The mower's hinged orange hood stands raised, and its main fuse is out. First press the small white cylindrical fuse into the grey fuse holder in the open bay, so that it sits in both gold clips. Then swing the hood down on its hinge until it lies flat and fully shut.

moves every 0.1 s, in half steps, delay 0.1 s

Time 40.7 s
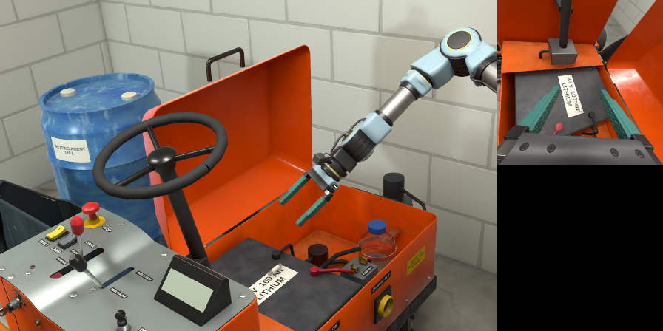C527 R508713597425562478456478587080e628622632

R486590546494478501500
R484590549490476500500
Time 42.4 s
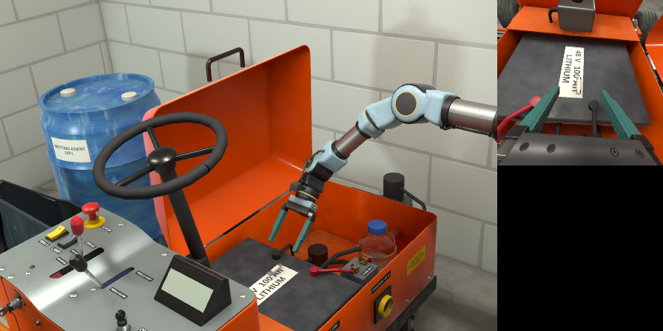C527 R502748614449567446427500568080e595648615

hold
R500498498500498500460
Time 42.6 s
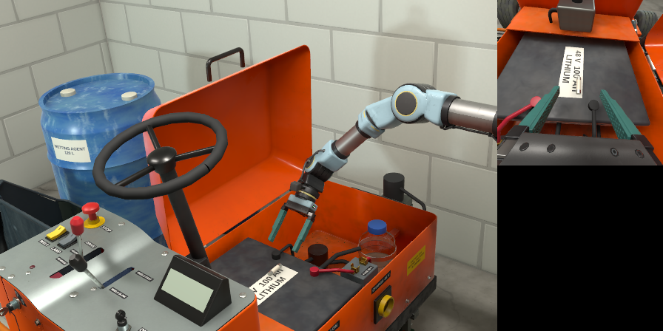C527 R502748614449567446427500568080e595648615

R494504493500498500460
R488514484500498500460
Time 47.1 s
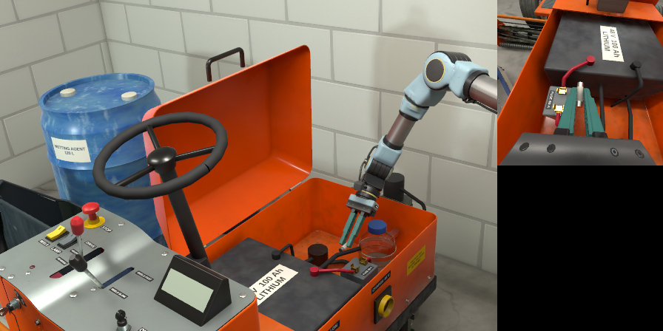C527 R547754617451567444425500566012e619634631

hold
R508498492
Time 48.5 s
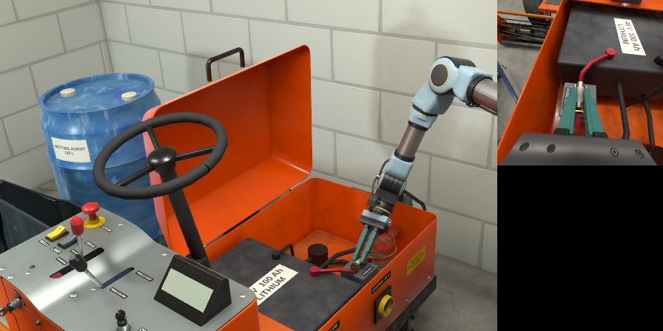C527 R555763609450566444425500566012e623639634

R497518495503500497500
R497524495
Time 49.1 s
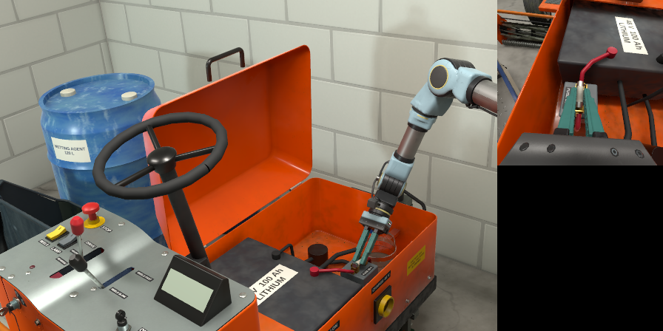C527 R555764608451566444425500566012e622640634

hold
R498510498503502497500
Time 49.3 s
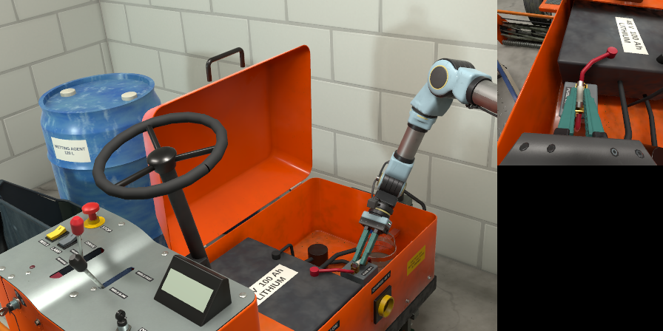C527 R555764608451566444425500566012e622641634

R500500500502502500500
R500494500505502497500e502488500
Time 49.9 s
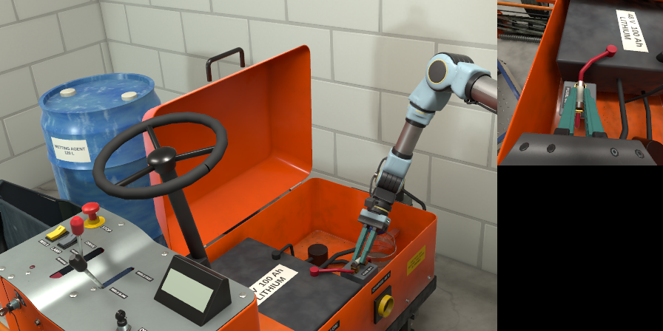C527 R555763609454573449425500567012e621636632

hold
hold
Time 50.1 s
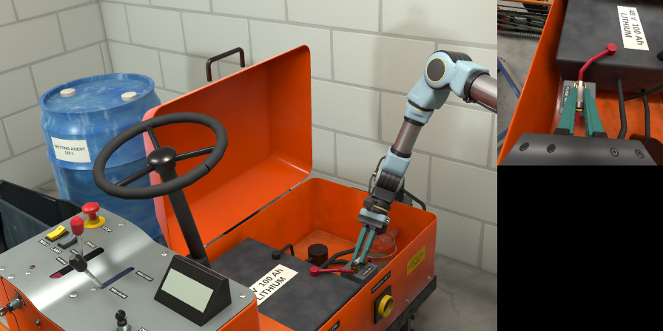C527 R555763609455574450426500567012e620634631

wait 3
R500500498
hold
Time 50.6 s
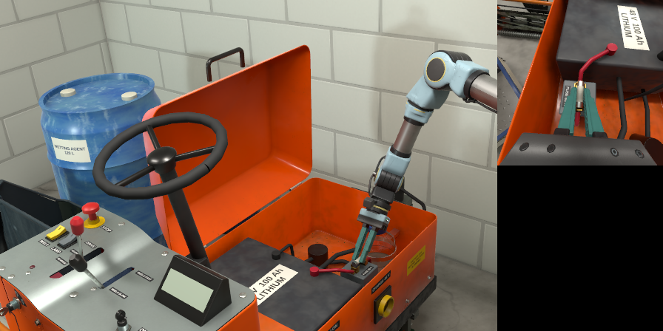C527 R555763609455574450426500567012e619634631

hold
hold
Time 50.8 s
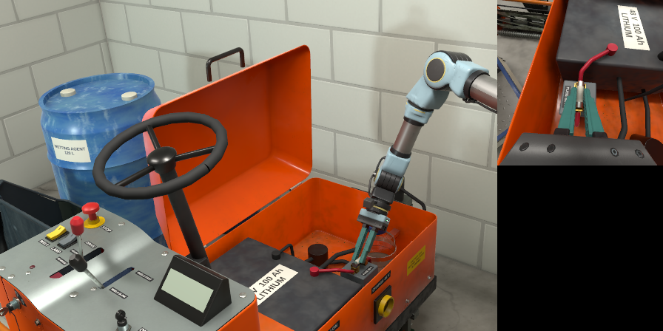C527 R555763609455574450425500567012e619634631

R502504500502500498500
R502508500505498495500
R500510498
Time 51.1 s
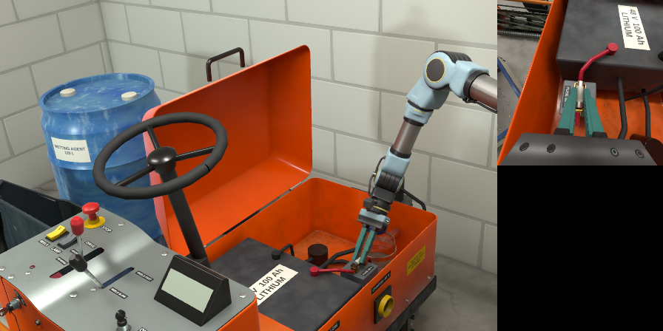C527 R555764609456575451426500567012e619634631

R500512498503500497500
R499520496
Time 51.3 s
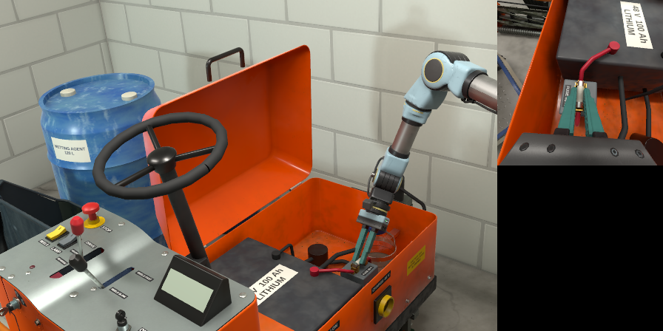C527 R555764609457576451425500566012e617634630

R497526497503500497500
R497526495
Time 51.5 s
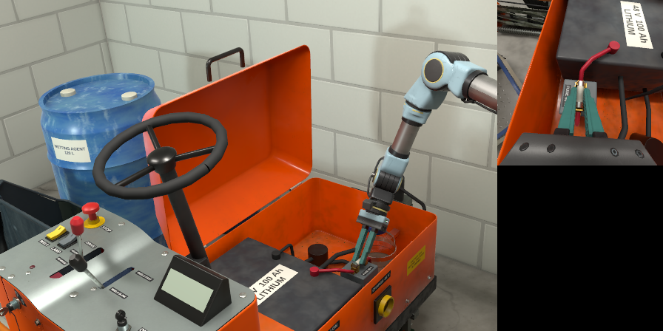C527 R555764609457576451425500566012e617634630

R497524495503500497500
R497526495
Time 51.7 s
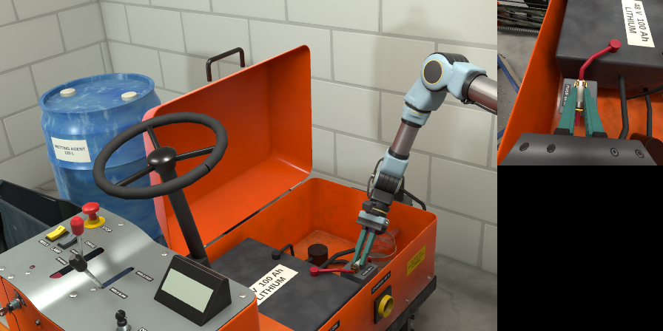C527 R555765609458576451425500566012e617634630

R497528495
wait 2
R499514496502502500500
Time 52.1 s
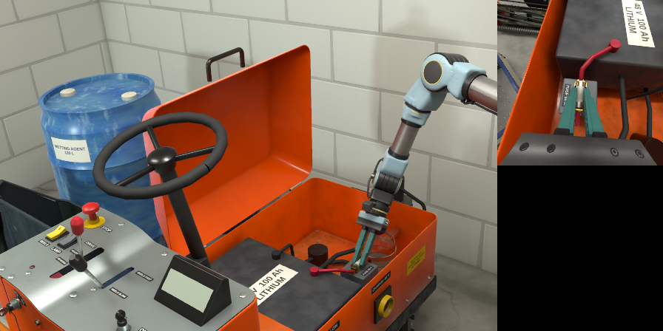C527 R555765609458577451425500566012e617635630

R502502498
R502498500500500500500
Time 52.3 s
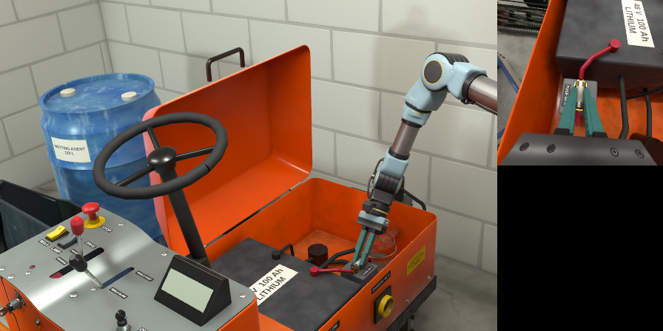C527 R555765609457577452425500566012e617634630

R502496500
R502494500
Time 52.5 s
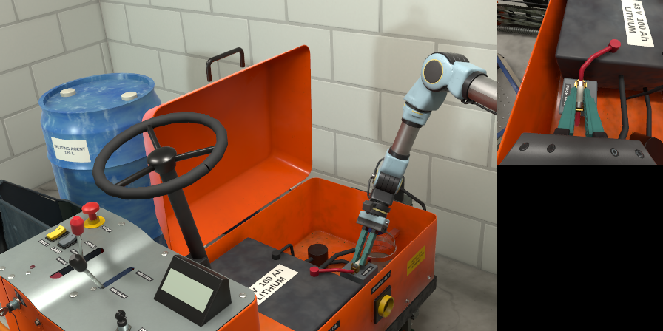C527 R555765609457577452425500566012e617634630

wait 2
R500496500
R500498498500500500532
hold
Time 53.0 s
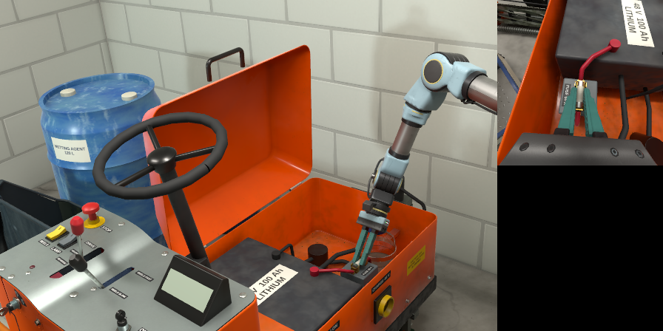C527 R555765609457577452425500566012e617634630

hold
R502500502
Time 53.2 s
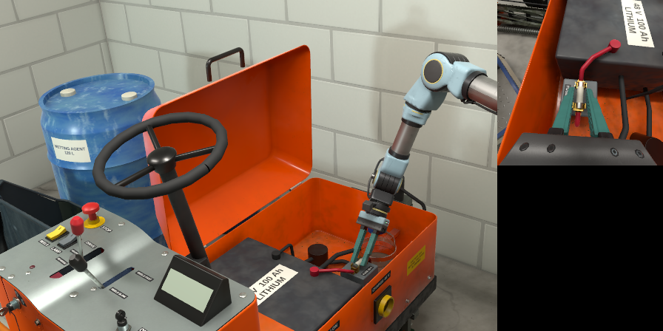C527 R555765609457577452425500566027e617634630

hold
hold
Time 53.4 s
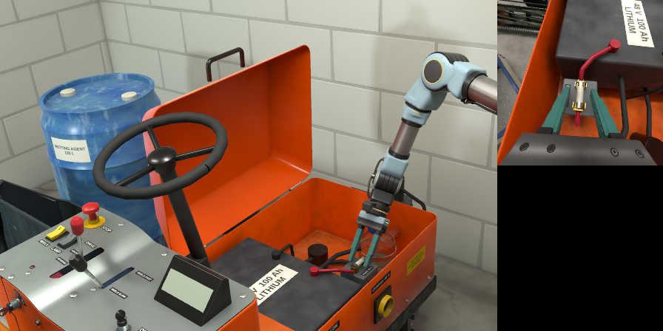C527 R555765609457577452425500566040e617634630

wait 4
R500498500
hold
hold
R500496500
R500488500e502490500
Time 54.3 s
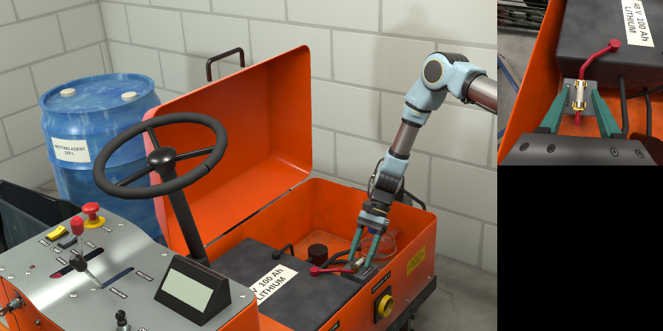C527 R555765609457577452425500566044e617634630

R500478500e500480500
R502466500e500468502
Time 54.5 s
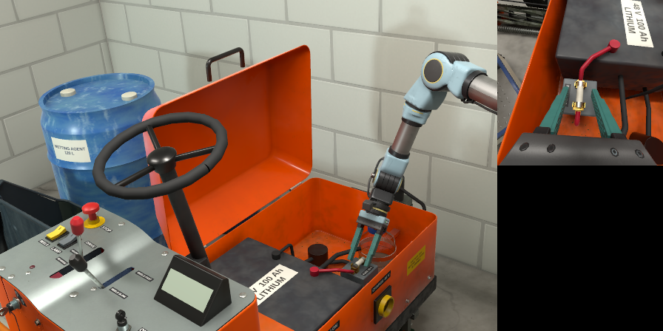C527 R555764609457577452425500566044e617633630

R502458500e500460500
R500450500e502454500
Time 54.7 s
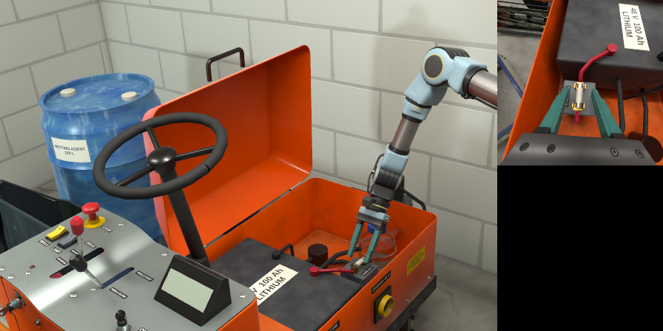C527 R555761609457577452425500566044e618630630

R500450498e500454498
R500458500e500460500
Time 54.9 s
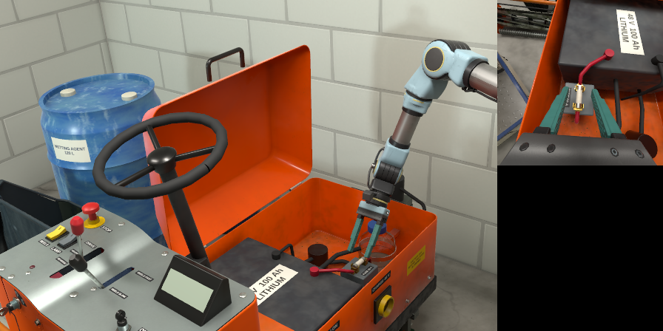C527 R555755609457577452425500566044e618625630

R502460500e500462500
R502460500e500462500
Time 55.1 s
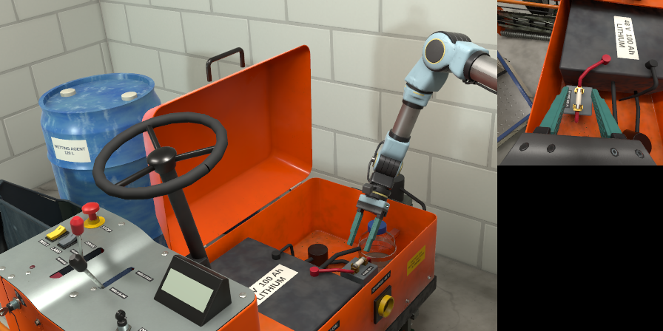C527 R555751609457577452425500566044e618620630

R500462500e498464500
R500460500e498462500
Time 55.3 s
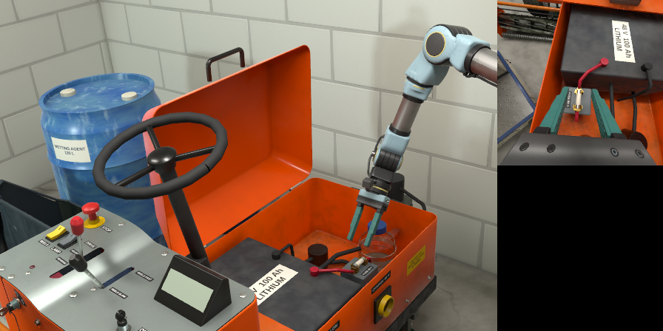C527 R555747609457577452425500566044e618615630

R500456500e500458500
R500460498e500462500
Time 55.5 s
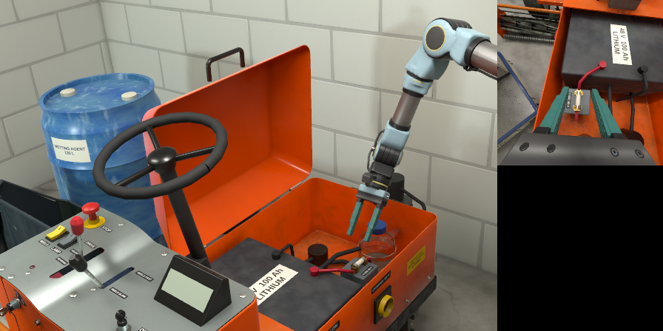C527 R555742609457577452425500566044e618611630

R500462498e500464500
R502460500e500462500
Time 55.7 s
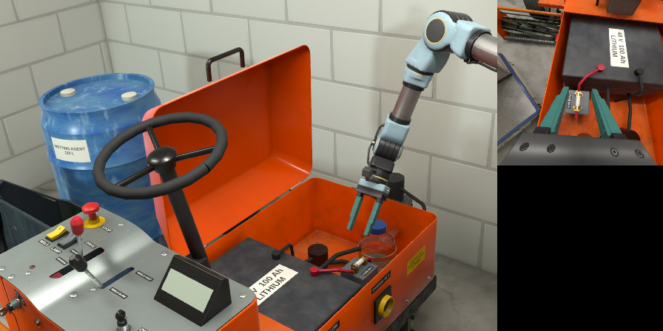C527 R555738609457577452425500566044e618607630

R502460500e500462500
R500460500e500464500
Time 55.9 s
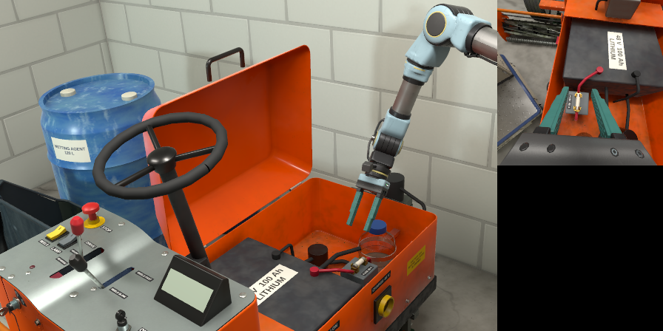C527 R555733609457577452425500566044e618603630

R500464500e500466500
R502464500e500466500
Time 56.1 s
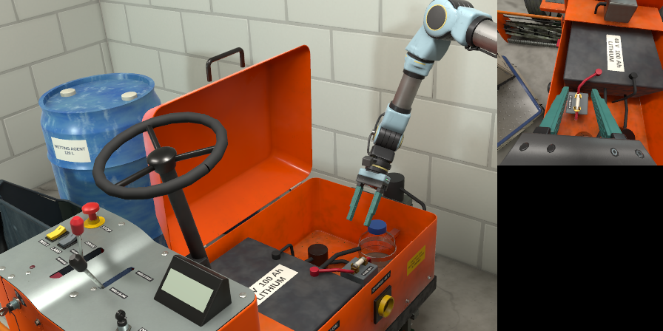C527 R555729609457577452425500566044e618599630

R502466500e498468500
R500462500e498464500
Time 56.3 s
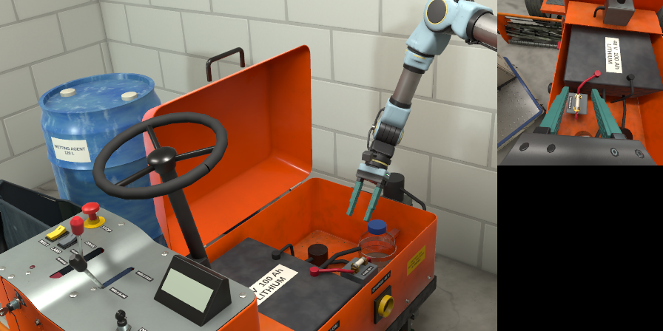C527 R555726609457577452425500566044e618595630

R500456498e500460500
R500460498e500462500
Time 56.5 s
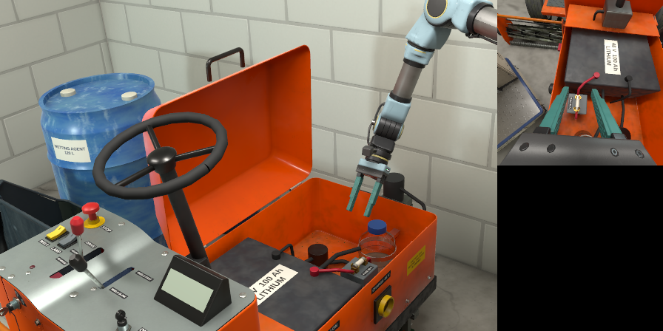C527 R555722609457577452425500566044e618591630

R500470500e498470502
R500480500e498482502
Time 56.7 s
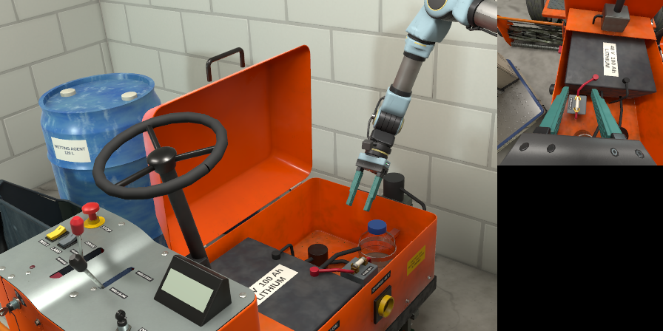C527 R555717609457577452425500566044e618586630

R502492500e500494502
hold
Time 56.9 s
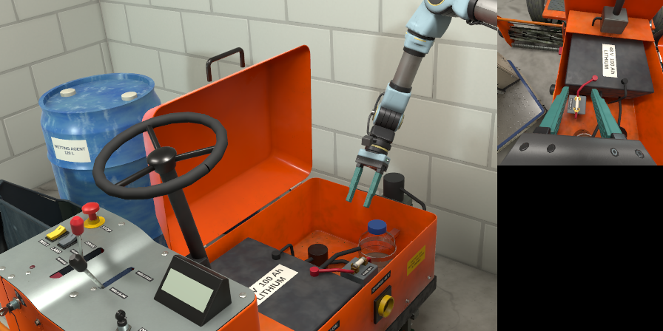C527 R555715609457577452425500566044e617584630

hold
hold
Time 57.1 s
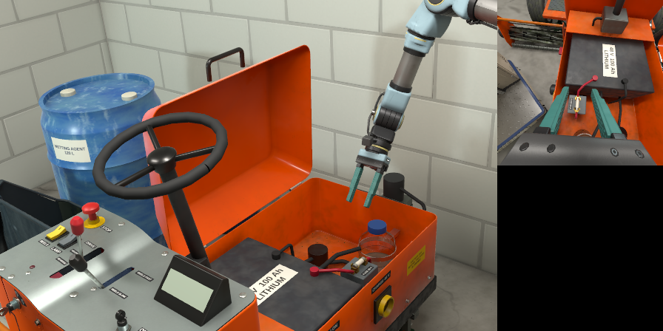C527 R555715609457577452425500566044e618584630

hold
R500484498
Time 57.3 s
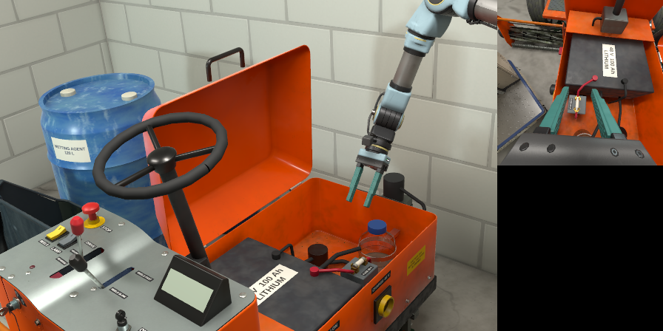C527 R555715609457577452425500566044e618584630

R498468498
R489442506500504502500
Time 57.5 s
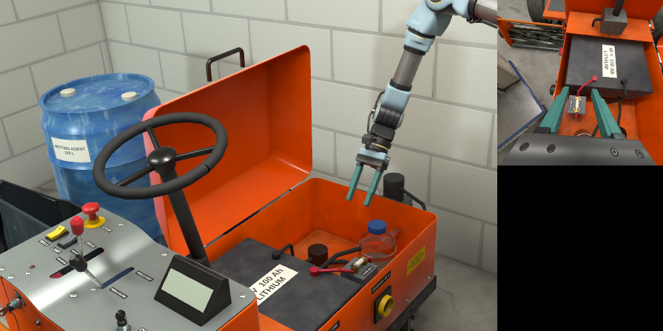C527 R555713609457577452425500566044e618583630

R479422515503508505500
R463412527508510507500
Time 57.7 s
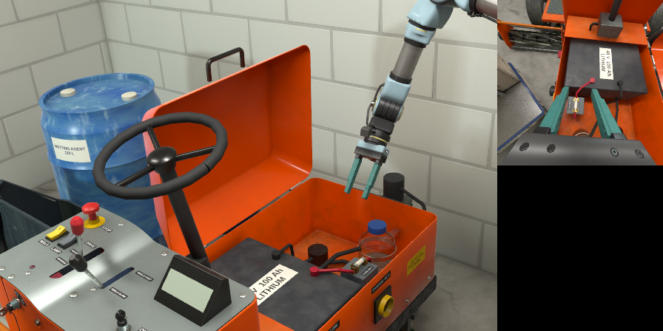C527 R553706610456576453427499568044e618579629

R450414533510510508500
R441416540512510508500
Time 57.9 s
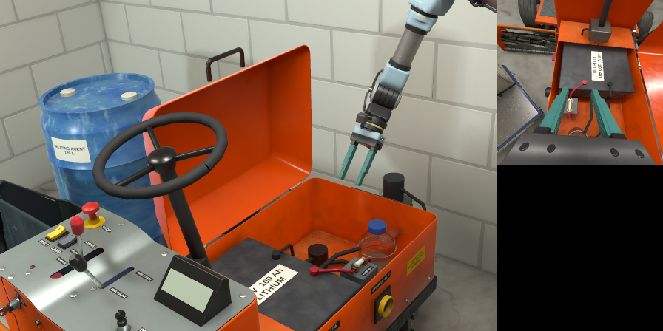C527 R549697613452577458429495570044e620571628

R436420545514512509500
R432422546516512509500
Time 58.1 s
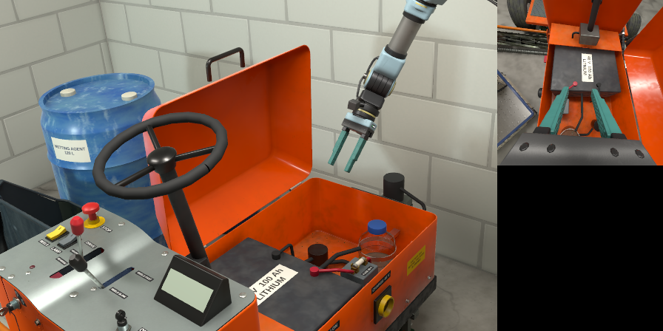C527 R544690617449577462432491572044e619564625

R432424546518512508500
R430424544518510508500
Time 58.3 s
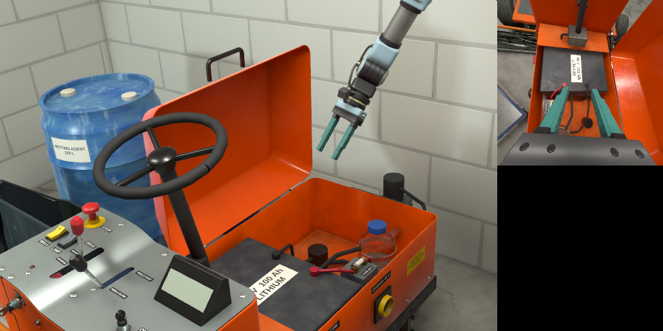C527 R535680623444578471436483575044e619559622

R430424546520512508500
R430424544520512506500
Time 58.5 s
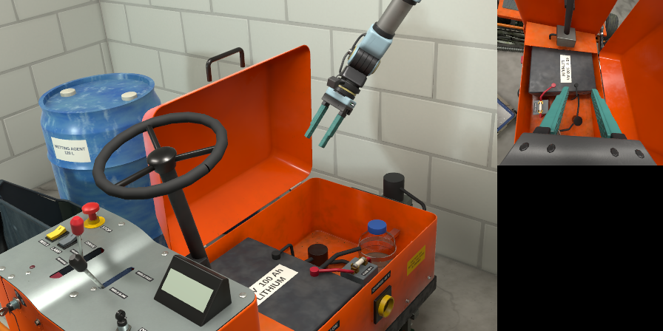C527 R527672628441578478440476576044e617554618

R431424542522512505500
R431424542524512505500
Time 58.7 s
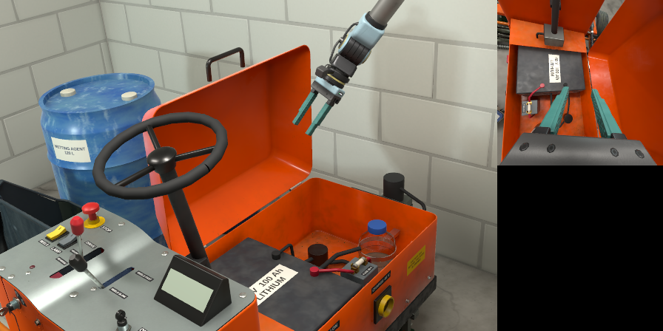C527 R519664632439578487444469576044e614550614

R431424542526512505500
R431422540528512504500
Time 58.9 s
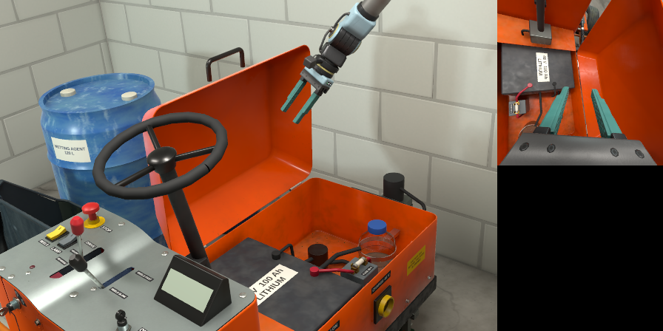C527 R514658636437578494447463576044e611547608

R433420539529512502500
R437420540533512501500
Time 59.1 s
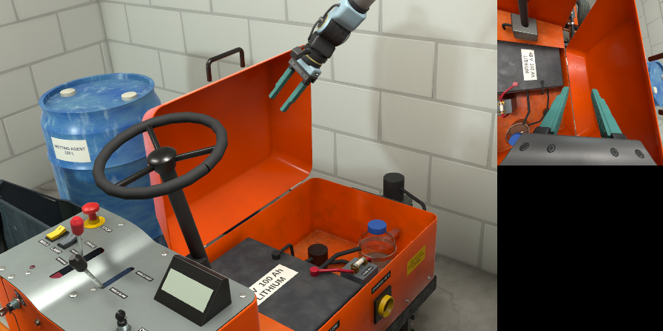C527 R504648641436577507451453574044e606544601

R443420539535512501500
R451422539536512498500
